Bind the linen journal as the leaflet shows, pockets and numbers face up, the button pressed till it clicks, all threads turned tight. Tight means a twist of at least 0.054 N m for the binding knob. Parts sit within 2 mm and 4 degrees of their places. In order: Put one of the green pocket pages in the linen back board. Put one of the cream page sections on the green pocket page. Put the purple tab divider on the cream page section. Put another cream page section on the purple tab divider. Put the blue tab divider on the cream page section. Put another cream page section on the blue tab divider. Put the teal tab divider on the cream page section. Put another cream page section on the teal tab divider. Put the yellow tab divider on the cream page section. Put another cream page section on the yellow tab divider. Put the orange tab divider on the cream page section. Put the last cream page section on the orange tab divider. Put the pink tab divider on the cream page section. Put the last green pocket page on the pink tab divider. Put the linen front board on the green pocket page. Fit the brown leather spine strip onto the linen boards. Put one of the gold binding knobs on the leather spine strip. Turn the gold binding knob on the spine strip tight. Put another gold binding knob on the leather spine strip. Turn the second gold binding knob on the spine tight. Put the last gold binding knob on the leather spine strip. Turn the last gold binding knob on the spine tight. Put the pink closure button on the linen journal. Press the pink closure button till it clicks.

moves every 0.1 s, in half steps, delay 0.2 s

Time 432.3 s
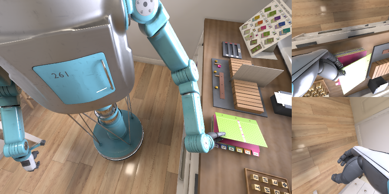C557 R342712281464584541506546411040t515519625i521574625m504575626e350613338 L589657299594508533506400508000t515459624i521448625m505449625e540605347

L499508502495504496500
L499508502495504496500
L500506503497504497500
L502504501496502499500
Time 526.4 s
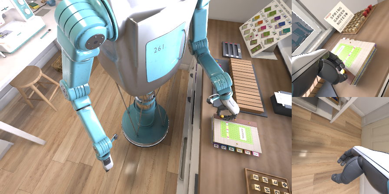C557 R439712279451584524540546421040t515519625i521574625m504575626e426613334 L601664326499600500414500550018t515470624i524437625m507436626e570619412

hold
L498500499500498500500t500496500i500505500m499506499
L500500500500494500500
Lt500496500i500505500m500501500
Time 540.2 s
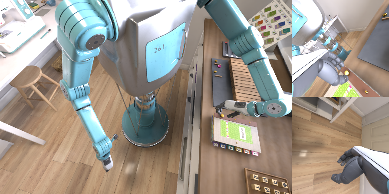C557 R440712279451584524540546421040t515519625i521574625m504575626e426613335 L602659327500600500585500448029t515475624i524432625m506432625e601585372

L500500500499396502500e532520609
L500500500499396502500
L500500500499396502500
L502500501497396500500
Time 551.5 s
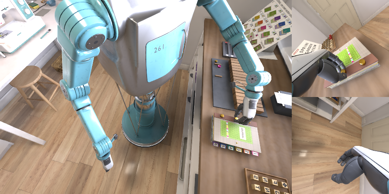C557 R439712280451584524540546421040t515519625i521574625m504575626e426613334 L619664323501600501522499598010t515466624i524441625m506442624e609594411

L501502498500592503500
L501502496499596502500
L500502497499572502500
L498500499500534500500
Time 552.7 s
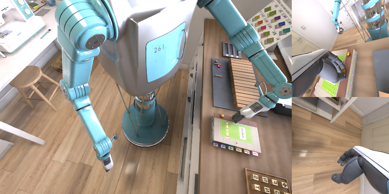C557 R440712280451584524540546421040t515519625i521574625m504575626e426613335 L619664322500600500587500550013t516468625i524440625m506441625e607589385

L500500503500406500500
L497498500500406500500
L496498499499406502500e474536569
L496500499497406500500e443562551
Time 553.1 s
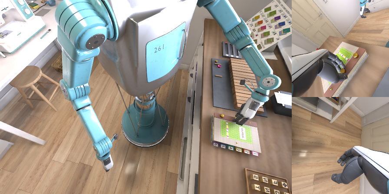C557 R440712280451584524540546421040t515519625i521574625m504575626e426613335 L619664323501600502541498591016t515469625i524438625m506438625e609594404

L498500499498404499500t500501500e428568531
L501498498498400499500
L503500500498394499500
L502500501500390497500
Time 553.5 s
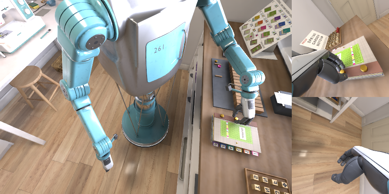C557 R440712280451584524540546421040t515519625i521574625m504575626e426613335 L618664322499600501472499596017t515469625i524438625m506438625e599604415

L502500501501390498500
L500502500503390500500e440520422
L497504500503390500500e483494416
L501500498503390497500e493482407
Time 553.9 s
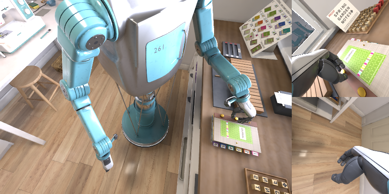C557 R439712279451584524540546421040t515519625i521574625m504575626e426613335 L618664322498600499407499537017t515470625i524438625m506438625e578616404

L501500498503392497500
L498500499503392500500t500498500m501499501e473468388
L496500499504418501500t500494500i500504501m501503501e491464413
L497498500503458500500i500504500m501504500
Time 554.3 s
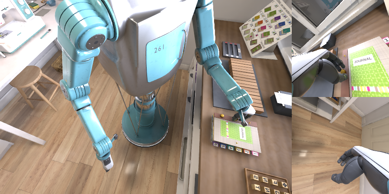C557 R440712279451584524540546421040t515519625i521574625m504575626e426613335 L619664322500600499405500468017t515470625i524438625m506438625e576613388

L499498502502484501500t500494500i500506500m500500499e509488486
L497500500502498501500t500498499i499502499m500502499
L500500500500528500500t500494498i499504499m499504499e514508530
L500500500500570500500t501490496i498505498m499506498
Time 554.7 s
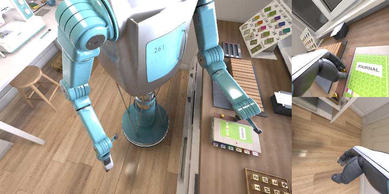C557 R440712280451584524540546421040t515519625i521574625m504575626e426613335 L619663322500600500419500441012t515466625i525441626m507438625e576608377

L499500502500598500500t500491497m500505498
L499500502500606500500
L499500502500606500500t500490497i499505498
L499500502500604500500t500489497m500505498
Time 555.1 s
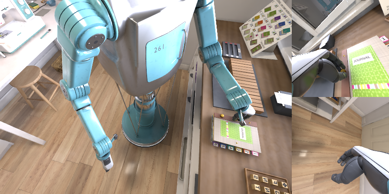C557 R440712280451584524540546421040t515519625i521574625m504575626e426613334 L619664322500600500400500501010t516465624i524441626m506439625e582613395

L500500503502604501500i499506498
L502500501500606503500
L500500500499606502500
L500500500499602502500
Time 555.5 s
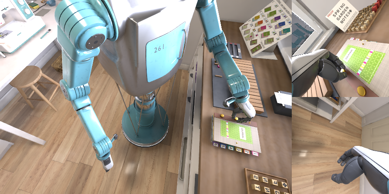C557 R440712279451584524540546421040t515519625i521574625m504575626e426613334 L618664322501600501424500564010t516465624i524441625m507439625e591610409

L500500500500594503500
L502500501500584503500
L503500500499576502500
L503500500499574502500
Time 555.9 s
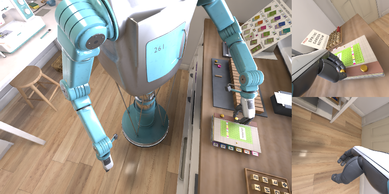C557 R440712279451584524540546421040t515519625i521574625m504575626e426613334 L618664323501600501487499599010t515465625i524442625m507439625e606598415

L503500500499576502500
L503500500502580501500
L503500497502590501500
L503500497500594500500t500491497i500504499m500504499
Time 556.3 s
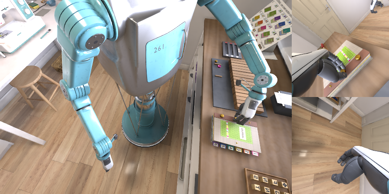C557 R440712279451584524540546421040t515519625i521574625m504575626e426613334 L619664323501600501549499587010t515465625i524442625m507439625e611591405

L500498497499566502500t500497499i500501500m500501500
L498498499502524501500t499501500i499500500m500499500
L498500499503466500500t499501500i499499500m500498500
L500500500501420498500t499501500i500498500m500498500
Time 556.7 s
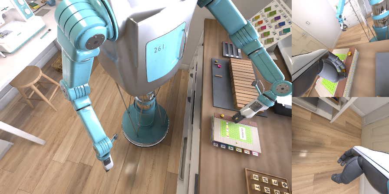C557 R440712279451584524540546421040t515519625i521574625m504575626e426613334 L619664323500600499582500557011t516466625i524441626m507439625e609589390

L499500502500406500500t499502500i500498500m500497500e516508601
L497500500499410502500i500498500
L497500500497418500500i500498499e500506560
L497500500497424500500t500502500m500501500
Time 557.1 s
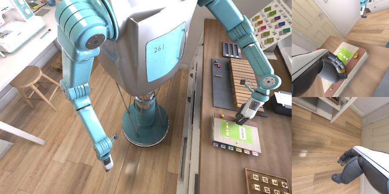C557 R440712280451584524540546421040t515519625i521574625m504575626e426613334 L619664323501600501541499591016t515468625i524438626m507436625e611591404

L497498500499426502500t500501500
L497500497500422500500
L498500496500412500500
L501500498498402499500
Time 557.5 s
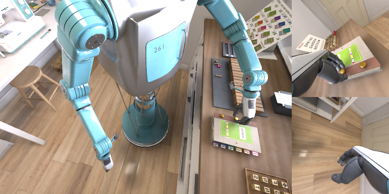C557 R440712279451584524540546421040t515519625i521574625m504575626e426613334 L619664323500600501485499599019t515470625i524437625m507436625e609593414

L503500500500396497500
L502500501501394498500
L500502500501392498500
L500502500501392498500
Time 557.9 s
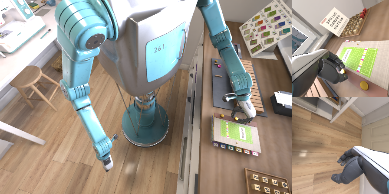C557 R440712279451584524540546421040t515519625i521574625m504575626e426613334 L619663322500600500423500564019t515470625i524437625m507437625e597606413

L498502499503394500500e443514402
L498502499503394500500
L498500499503394500500
L496500499503414500500
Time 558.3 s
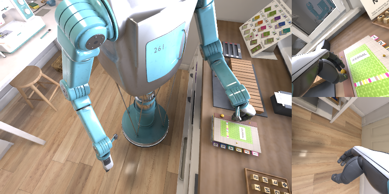C557 R440712280451584524540546421040t515519625i521574625m504575626e426613335 L619664322500600499400500490019t515470625i524437625m507437625e583613396

L494500501503456500500
hold
L497500500502498501500
hold
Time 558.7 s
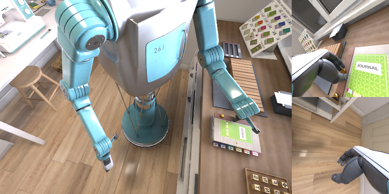C557 R440712279451584524540546421040t515519625i521574625m504575626e426613335 L619664322500600500417500444019t515470625i524437625m507437625e576609378

hold
L500500500500496500500t500493500i500504501m500505500
L502500501500494500500
Lt500493500i500505500m500501500
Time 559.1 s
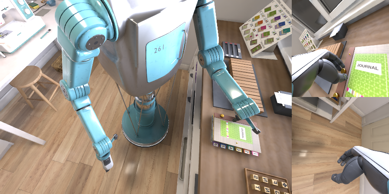C557 R440712279451584524540546421040t515519625i521574625m504575626e426613335 L618664322500600500418500443017t515469625i524437625m507438626e576608377

L500502500500508500500t500497499i500502499m500502499
L500502500500544500500t500493497i499503498m499504498
L500502500500582500500t501490496i499505498m499507497e530526587
L499500502500602500500t501490497m499506498
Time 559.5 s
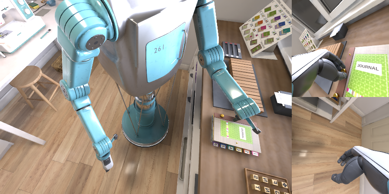C557 R440712279451584524540546421040t515519625i521574625m504575626e426613335 L619664322500600500415500447012t515466625i524440626m507439626e576609378

L499500502500606500500t501489497
L500500500499606502500t501488497i499505499
L500500500499606502500m500506498e564474589
L500500500499606502500
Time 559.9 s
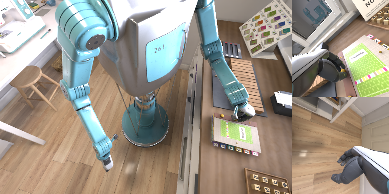C557 R440712279451584524540546421040t515519625i521574625m504575626e426613335 L618664322501600500402500519010t516465625i524440625m506440625e584613398

L500500500500604503500t500489496
L500500500500604503500
L500502500499600502500
L500500500499590502500
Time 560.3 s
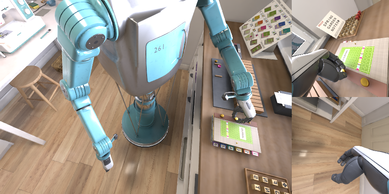C557 R440712279451584524540546421040t515519625i521574625m504575626e426613334 L618664323500600501453499588010t515465624i524441625m506440626e602602415

L502500501499580502500
L502500501500576503500e534458468
L503500500502574501500
L501500498500574500500
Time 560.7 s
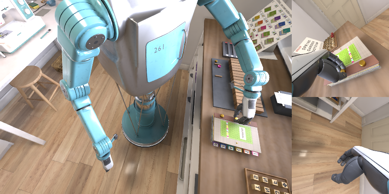C557 R440712279451584524540546421040t515519625i521574625m504575626e426613334 L619664323501600500507499600010t515465624i524441625m506440626e610593414

L501500498499580502500
L500500497502592501500
L498500499502588501500t499493498i499503499m500503499
L497498497500554503500t500499500i500501500m500501500
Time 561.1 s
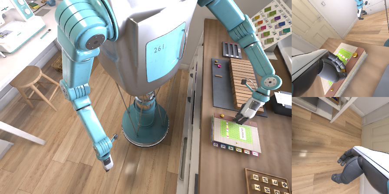C557 R440712280451584524540546421040t515519625i521574625m504575626e426613335 L619664323501600500560500580009t516465624i524440626m506441625e612590403

L497500497502506501500t500501500i500499500m500499500
L497502500501450498500t499501500m500498500
L499502502501414498500t499501500i500498500m500497500e522508600
L497498503500410500500t500502500i500497500m500497500
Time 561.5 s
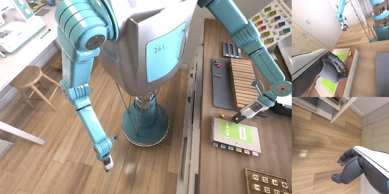C557 R440712279451584524540546421040t515519625i521574625m504575626e426613335 L619664322501600500578499563013t517467625i525439626m506440626e609589390

L496500502499418502500i500497500m500497500
L497500500497424500500m500499500e498506553
L497500500497428500500t499501500i499500500
L496498499499430502500
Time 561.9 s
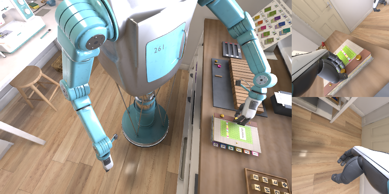C557 R439712279451584524540546421040t515519625i521574625m504575626e426613335 L619664323501600501518499598018t516469625i525436626m506436626e612590411

L496500499499424502500
L500500497500414500500m501500500
L501500498498406499500
L503500500500400497500
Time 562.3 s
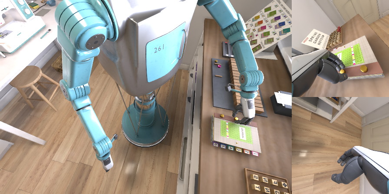C557 R440712279451584524540546421040t515519625i521574625m504575626e426613334 L618664323499600501470499595018t515470625i524437626m506436626e609594415

L503500500501394498500
L501500498501392498500
L500502500501394498500e439532417
L497504500503394500500
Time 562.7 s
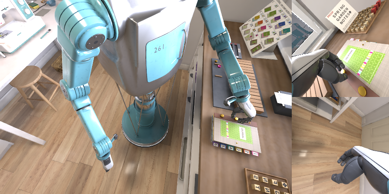C557 R440712279451584524540546421040t515519625i521574625m504575626e426613334 L619663322499600499413500549018t515470625i524437626m507436626e596607410

L498502499503394500500
L498500499503394500500
L497500500503408500500t500494500i500506500m500505500
L494500501503446500500t500493500m500506500
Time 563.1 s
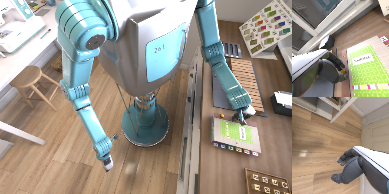C557 R440712279451584524540546421040t515519625i521574625m504575626e426613335 L619664322500600499404499473018t515470625i524437626m507436626e583611391

L496500499503480500500i500507500m500506500
Lt500497499i500502499m499503499
L498502499500516500500t501493497i499504498m499504497e510504519
L500502500499558502500t501488496i499505498m499506497
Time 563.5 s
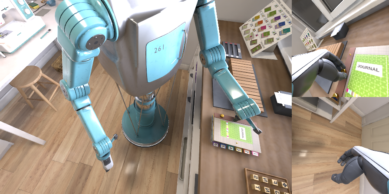C557 R440712280451584524540546421040t515519625i521574625m504575626e426613335 L619664322500600500419500441012t515467626i524441627m507439627e578608377

L499500502500592503500t501488496i499506498m500507497
L499500502500604500500
L499500502500606500500e554498601
L499500502500606500500
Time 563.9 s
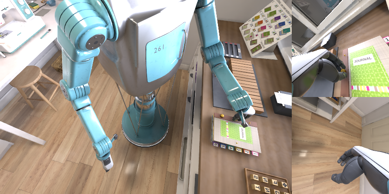C557 R440712280451584524540546421040t515519625i521574625m504575626e426613334 L619664322500600500401500485010t516465625i524441626m506440626e582611388

L499500502500606500500
L500500500499606502500e568454568
L500500500500604503500
L499500502500604503500
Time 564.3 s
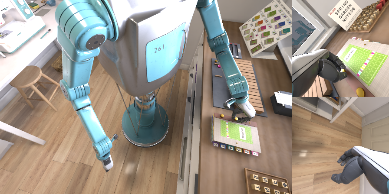C557 R440712280451584524540546421040t515519625i521574625m504575626e426613334 L618664322501600501426500568010t516465624i524442626m506440626e598605412

L499500502499598502500
L502500501499584502500
L502500501500574503500
L503500500500570503500
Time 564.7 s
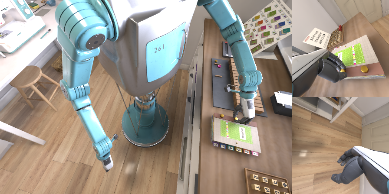C557 R440712279451584524540546421040t515519625i521574625m504575626e426613334 L618664323501600501489500599010t516465624i524442625m506440626e610593414

L503500500500568500500
L503500500500570500500
L501500498502576501500
L501500498502588501500t498489496i498506498
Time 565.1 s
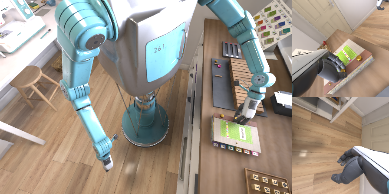C557 R439712279451584524540546421040t515519625i521574625m504575626e426613334 L619664323501600501540499592010t516465624i524441626m506440626e613589407

L501500498499588502500t499493498i499504499m500504498
L498498499499558502500t500498500i500501500m500501500
L498498499500512500500t500501500i500499500m500499500
L500500500503456500500t500501500i500498500m500498500e517502552
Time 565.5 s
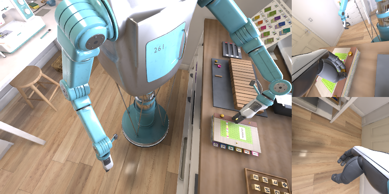C557 R440712279451584524540546421040t515519625i521574625m504575626e426613335 L619664323500600499581500559010t516466624i524441626m507440626e610588393

L500502500503416500500t500501500i500498500m500497500
L497500503500412500500t500502500i500498500m500497500
L496498502499420502500i500498500
L497500500499424502500
